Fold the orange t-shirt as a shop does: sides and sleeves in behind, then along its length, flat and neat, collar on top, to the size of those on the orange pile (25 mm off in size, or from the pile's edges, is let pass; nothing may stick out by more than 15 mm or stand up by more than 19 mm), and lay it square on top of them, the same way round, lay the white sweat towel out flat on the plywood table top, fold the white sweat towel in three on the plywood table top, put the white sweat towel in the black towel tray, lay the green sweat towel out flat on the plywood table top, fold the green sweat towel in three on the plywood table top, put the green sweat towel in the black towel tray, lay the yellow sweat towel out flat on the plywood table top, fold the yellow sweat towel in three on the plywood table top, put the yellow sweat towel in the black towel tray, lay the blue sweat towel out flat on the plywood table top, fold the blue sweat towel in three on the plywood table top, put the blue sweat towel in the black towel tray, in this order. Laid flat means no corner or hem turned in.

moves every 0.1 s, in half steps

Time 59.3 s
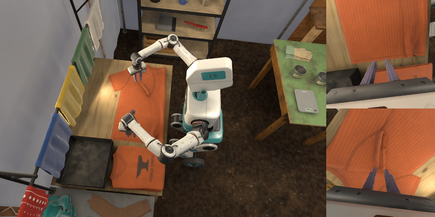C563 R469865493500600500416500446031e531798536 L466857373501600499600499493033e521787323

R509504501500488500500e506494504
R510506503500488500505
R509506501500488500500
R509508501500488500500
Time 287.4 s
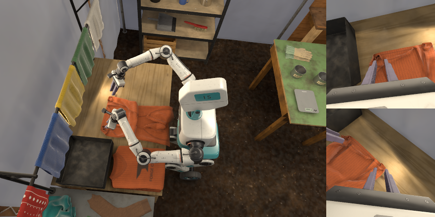C563 R424853455463590478451501587029e518784498 L421861393456589509516498599029e490830330

L495522504501492502500
L493522505501494502500
L491524506500494500500
L488522503500496500500
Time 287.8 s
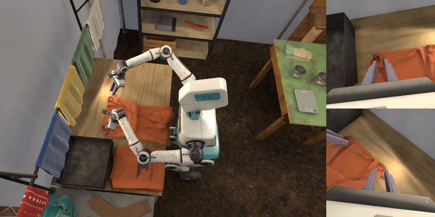C563 R424853455463590478451501587029e518784498 L419866394455589507511497599029e490832332

L490522502501496502500
L490520502501496502500
L490518502500496500500
L492516501500496500500
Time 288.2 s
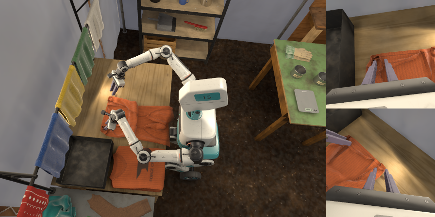C563 R424853455463590478451501587029e518784498 L417870395455589506508497600029e491833333

hold
L498502501
hold
L500500500
L500500500500500500492
hold
L500500500500500500492
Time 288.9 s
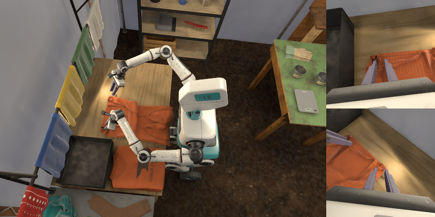C563 R424853455463590478451501587029e518784498 L417871395455589506507497600029e491834334

hold
hold
hold
L500500500500500500493
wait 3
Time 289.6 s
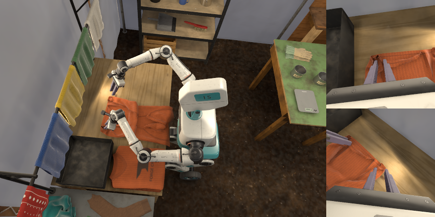C563 R424853455463590478451501587029e518784498 L417871395454589506507497600017e491834334

hold
hold
L500500500500500500495
hold
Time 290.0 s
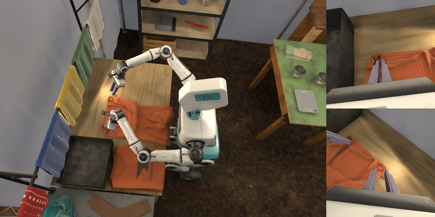C563 R424853455463590478451501587029e518784498 L417871395454589506507497600007e491834334

L500500500500500500493
hold
hold
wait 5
L499496498
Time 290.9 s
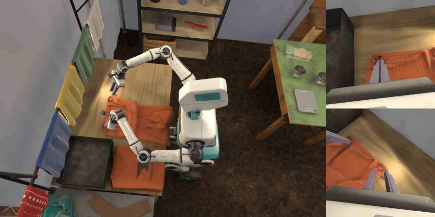C563 R424853455463590478451501587029e518784498 L417871395455589506507497600002e491834334

L499490496
L498486494
L498486494
L498484494
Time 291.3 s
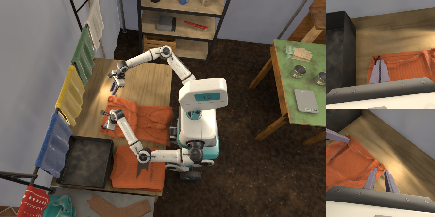C563 R424853455463590478451501587029e518784498 L416868394455589506507497600002e490832333

L497482493
L497480493
L497480493
L497480493
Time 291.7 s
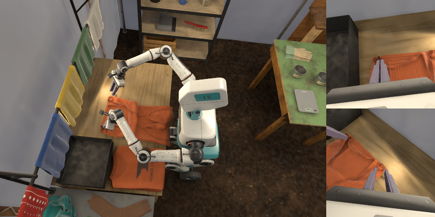C563 R424853455463590478451501587029e518784498 L416864392455589506507497600002e490830333

L496480491
L496478491e500496500
L496480491
L495482493
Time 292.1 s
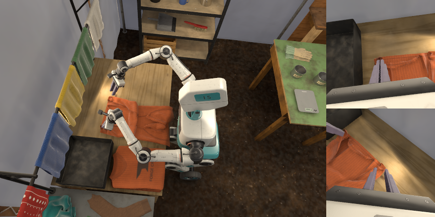C563 R424853455463590478451501587029e518784498 L415859390455589506507497600002e490829333

L495482493501500502500
L495484493
L495484493
L495486493
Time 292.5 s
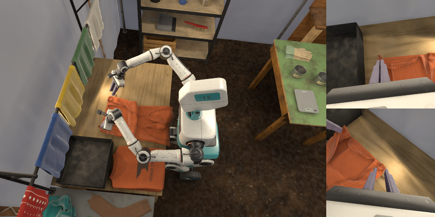C563 R424853455463590478451501587029e518784498 L414856389454589506507497600002e490827332

L496488495
hold
hold
hold
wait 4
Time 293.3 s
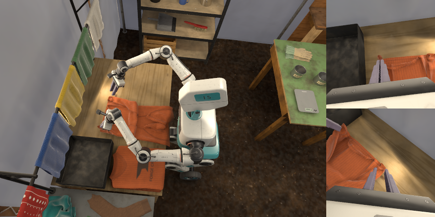C563 R424853455463590478451501587029e518784498 L413855388454588506507497600002e489826332

L500502504
L500504511498500501500
L499504513
L497502514498498501500
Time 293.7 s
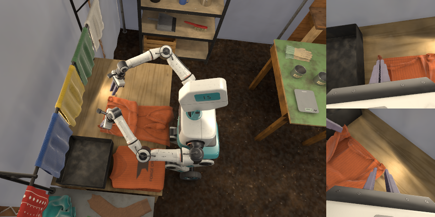C563 R424853455463590478451501587029e518784498 L413855390454588506507497600002e489825334

L498504516498498501500
L499506518
L497508519498500501500
L497508519496500501500
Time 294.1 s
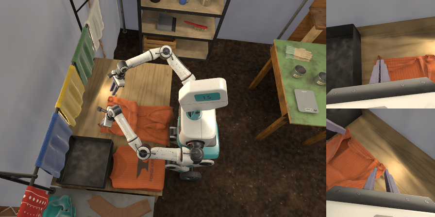C563 R424853455463590478451501587029e518784498 L413857394453588504506499600002e490825338

L498508516496498501500
L498508516
L498512516496498501500
L499514518
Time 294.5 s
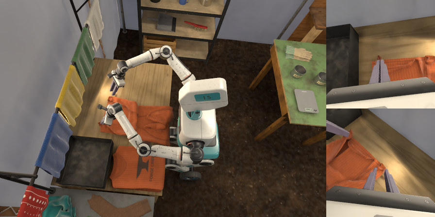C563 R424853455463590478451501587029e518784498 L412859397453588501505501600002e490824342

L500514515497498503500
L499514513497498503500
L499516513496498501500
L499518513496498501500
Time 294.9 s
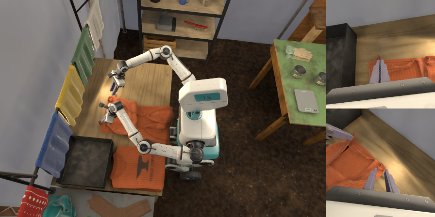C563 R424853455463590478451501587029e518784498 L412862400451587498503504600002e491825346

L499518513496498501500
L500518511496498501500
L500516511496498501500
L499516509496498501500
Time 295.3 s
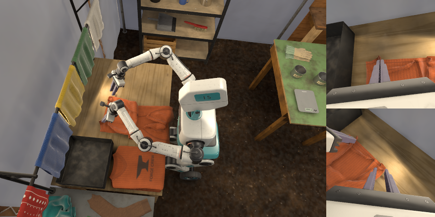C563 R424853455463590478451501587029e518784498 L412866403450587495502506600002e491826350

L499516507496498501500
L500516506
L500516506498498501500e501496508
L500512504498498501500e500492506
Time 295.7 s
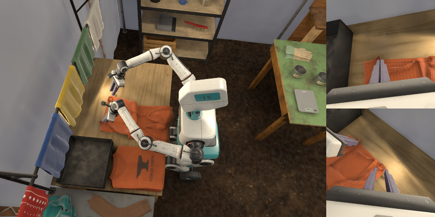C563 R424853455463590478451501587029e518784498 L412869405450586493500508600002e492826352

L501506502
L500502500
hold
hold
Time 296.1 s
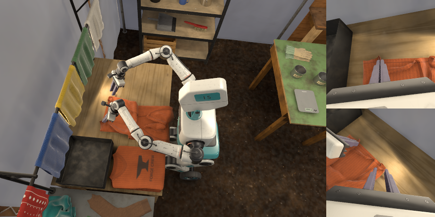C563 R424853455463590478451501587029e518784498 L412870405450586493500509600002e492826352

L500504504498500501510
L500508506498500501520
hold
L501500504500500500521
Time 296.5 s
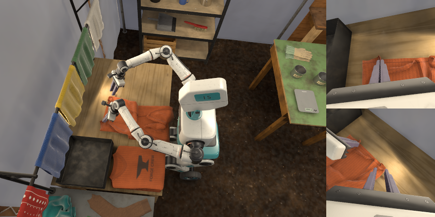C563 R424853455463590478451501587029e518784498 L412871406449586492500509600002e492826353

L504490505502502499500
L507482508504502500506
L512472508505502502500
L519468510505504502500
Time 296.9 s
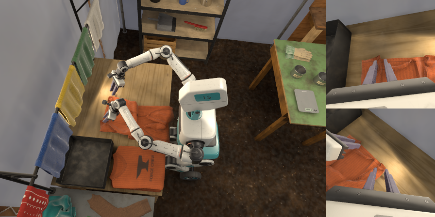C563 R424853455463590478451501587029e518784498 L414868407449586495501507600025e492825352

L522476513
L525490514503502503500
L528500517505502502500
L531508518505502502500
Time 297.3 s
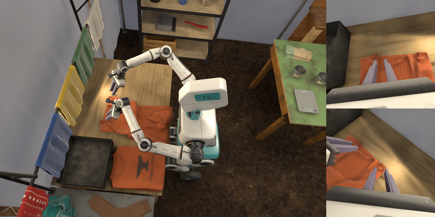C563 R424853455463590478451501587029e518784498 L419864410447585499503504600025e491826348

L532512520504502505500
L526516517504502505500
L516516513503502503500
L508518510
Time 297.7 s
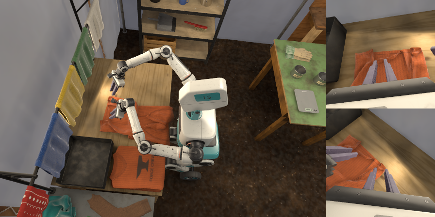C563 R424853455463590478451501587029e518784498 L424867414444583502505501600025e491830346

L505520507500502500500
L502522506
L499524503
L498522501
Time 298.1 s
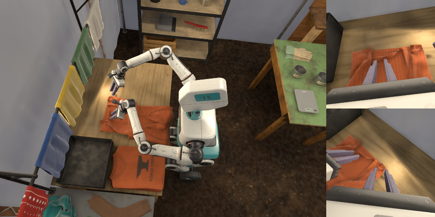C563 R424853455463590478451501587029e518784498 L425872415444583503506501600025e492833346

L500512500
hold
hold
L487500501
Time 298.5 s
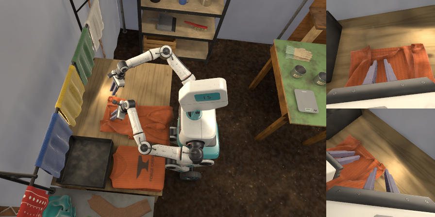C563 R424853455463590478451501587029e518784498 L425874415444583503506501600025e492833346

L475500502501500502500
L468500502
L466500501
L464500502
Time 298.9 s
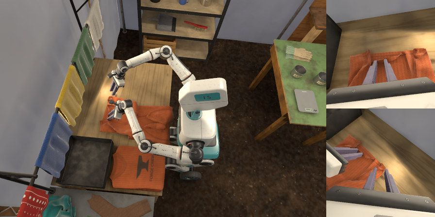C563 R424853455463590478451501587029e518784498 L419874415444583503505501600025e492832349

L465500503501500502500
L466500501
L466498501501500504500
L468498502
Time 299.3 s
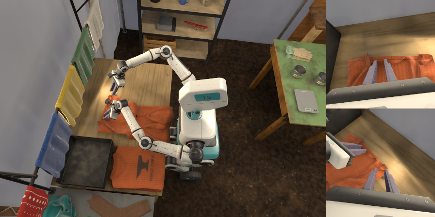C563 R424853455463590478451501587029e518784498 L411874416443582503505500600025e493829353

L473500502
L477502503501500502500
L483500500
L491496499501500504500
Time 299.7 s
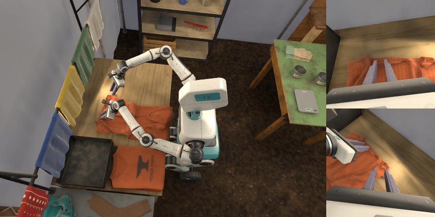C563 R424853455463590478451501587029e518784498 L406874416442581503505500600025e494828357

L496492495e496494484
L498482490503502501500e491488478
L501468487
L503462481504502499500
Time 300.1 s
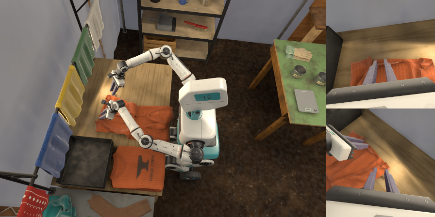C563 R424853455463590478451501587029e518784498 L406870414441581505506498600025e492826353

L504458477504504499500
L503462475504504499500
L504470477
L505476476503502497500
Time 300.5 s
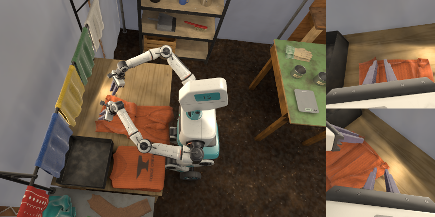C563 R424853455463590478451501587029e518784498 L406862409442581508508496600025e490823345

L507480475502504495500
L507482474502506495500
L509482475500506496500
L510482472500504496500
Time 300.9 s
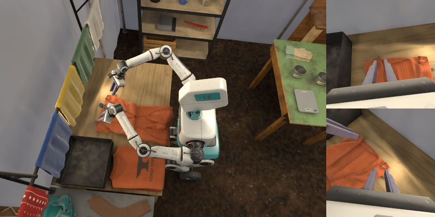C563 R424853455463590478451501587029e518784498 L408857404445583512512494599025e490822338

L512484471502504495500
L512488471502504495500
L513490473502504495500
L515490472500504496500
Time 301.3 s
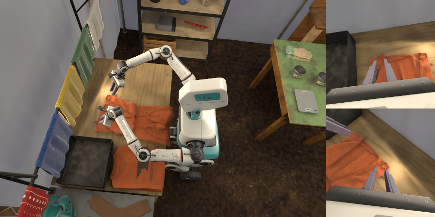C563 R424853455463590478451501587029e518784498 L411854398448584515515492599025e489822331

L516490470500504496500
L515492472501504497500
L516494474503504497500
L516494474502504495500
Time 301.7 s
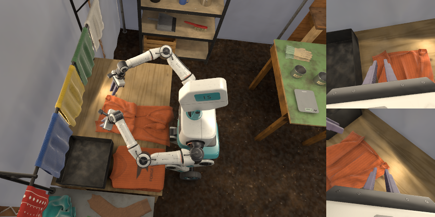C563 R424853455463590478451501587029e518784498 L414853392450585517517491598025e490823324

L513496473500504496500
L514498475500504496500
L514498477
L513498478501502497500
